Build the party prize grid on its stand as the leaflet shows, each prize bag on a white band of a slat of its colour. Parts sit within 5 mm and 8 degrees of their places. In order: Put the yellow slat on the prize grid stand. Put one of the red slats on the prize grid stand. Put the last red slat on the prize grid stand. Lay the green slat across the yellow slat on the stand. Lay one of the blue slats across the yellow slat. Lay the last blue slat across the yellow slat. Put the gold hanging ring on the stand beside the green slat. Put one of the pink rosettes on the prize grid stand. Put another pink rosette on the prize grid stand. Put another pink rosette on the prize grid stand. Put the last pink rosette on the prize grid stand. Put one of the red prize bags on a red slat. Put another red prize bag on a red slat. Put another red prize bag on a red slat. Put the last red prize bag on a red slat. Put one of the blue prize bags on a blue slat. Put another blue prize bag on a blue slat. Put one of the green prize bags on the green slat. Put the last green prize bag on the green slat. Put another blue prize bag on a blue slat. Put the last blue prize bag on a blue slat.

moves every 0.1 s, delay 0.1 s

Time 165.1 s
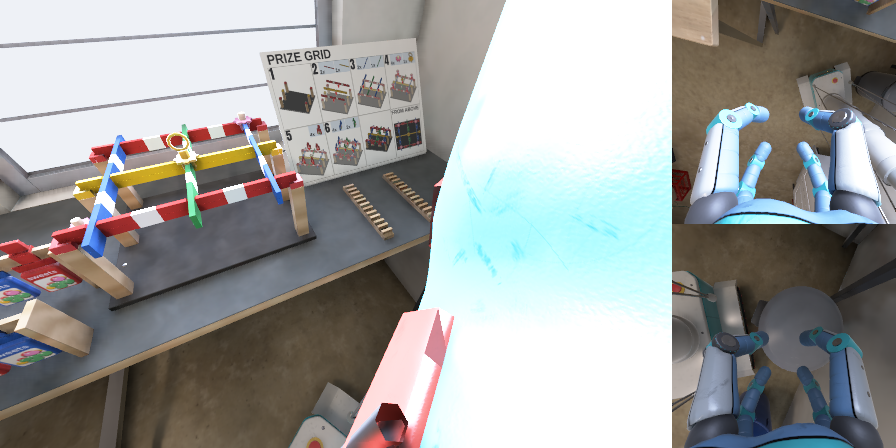C546 R578645288475592530597523511048t500469623i531500623m500531623r469500623e593531306 L397530211500600500511500599048t500531623i531500623m500469623r469500623e396473139 E442546

hold
hold
hold
hold
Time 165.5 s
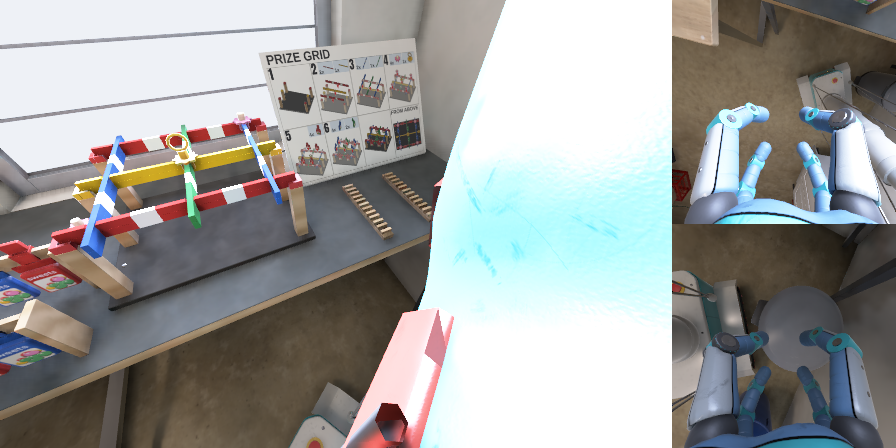C546 R578645288475592530597523511048t500469623i531500623m500531623r469500623e593531306 L397530211500600500511500599048t500531623i531500623m500469623r469500623e396473138 E442546

R499500500 B500500500
R490504504501501500500
R472514511502503500500
R450524519502505500500e475519491
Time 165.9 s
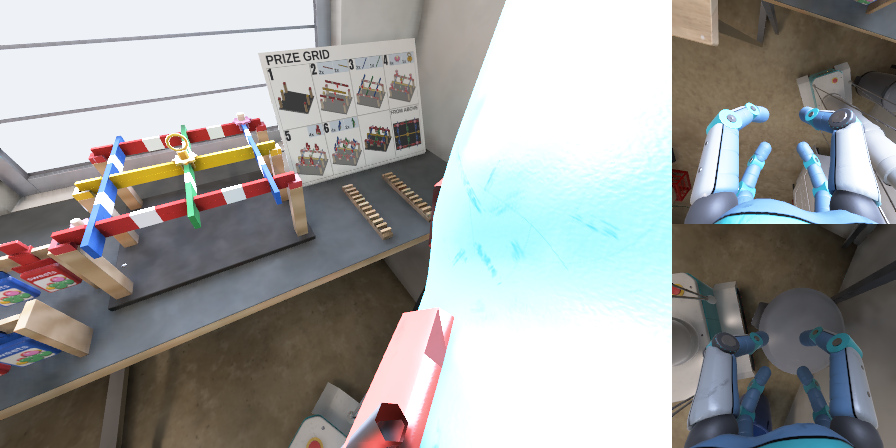C546 R574647289475592531597523510048t500469623i531500623m500531623r469500623e592532306 L397530211500600500511500599048t500531623i531500623m500469623r469500623e396473138 E442546

R431528523502508501500e466523486
R421527523500511501500e457525484
R416524518497513502500e452524483
R422517511495513503500e452519483
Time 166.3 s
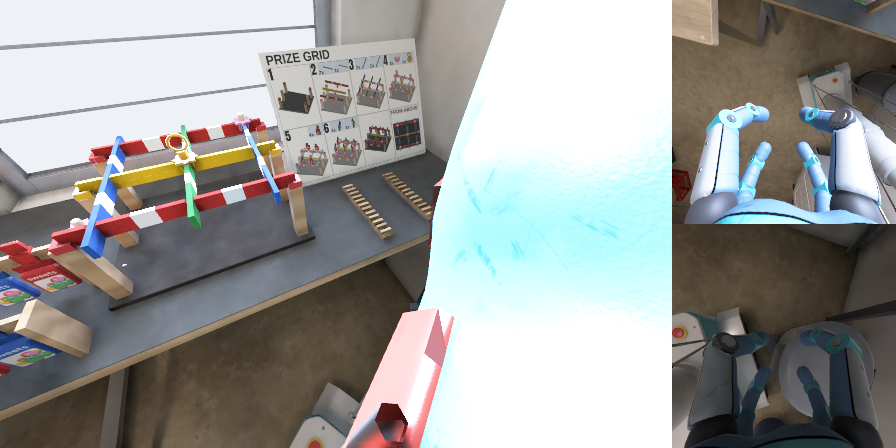C546 R544659299479591536597524497048t500469623i531500623m500531623r469500623e577541301 L397530211500600500511500599048t500531623i531500623m500469623r469500623e396473138 E442546

R434511503493511503500e458513485
R451505499494509503500e468508488
R472502498496505502500e481504493
R490500499498502501500
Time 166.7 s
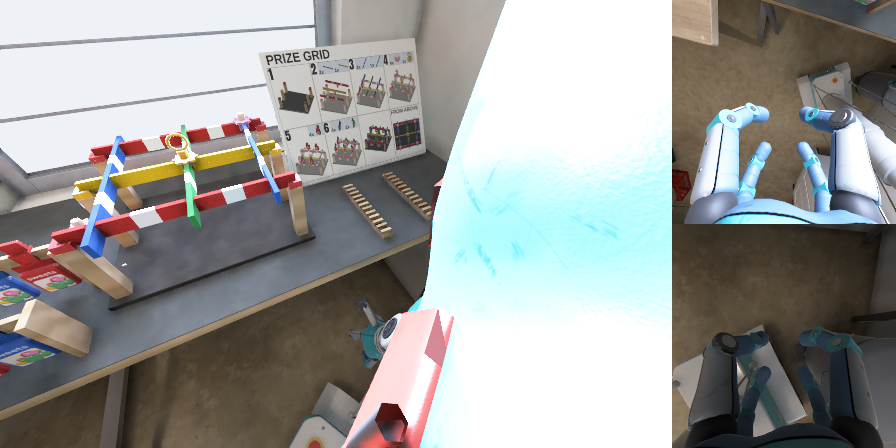C546 R518664301480593531594527480048t500469623i531500623m500531623r469500623e559547294 L397530211500600500511500599048t500531623i531500623m500469623r469500623e396473138 E442546

hold
R500498500
hold
hold
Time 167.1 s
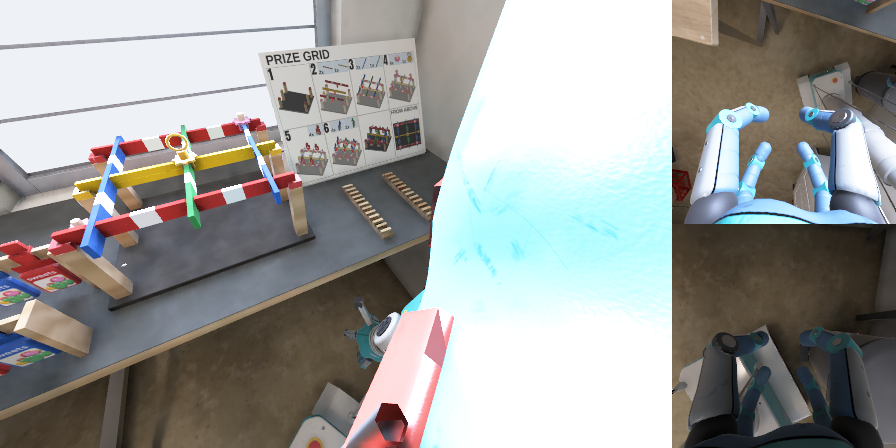C546 R517664301480593530594527479048t500469623i531500623m500531623r469500623e558548294 L397530211500600500511500599048t500531623i531500623m500469623r469500623e396473138 E442546

R501501500 L501501500
R501505500e499506500 L501505500e500509500
R500509499e500511502 L500509500e500515500
R500513500e500515503 L500512499e500518500
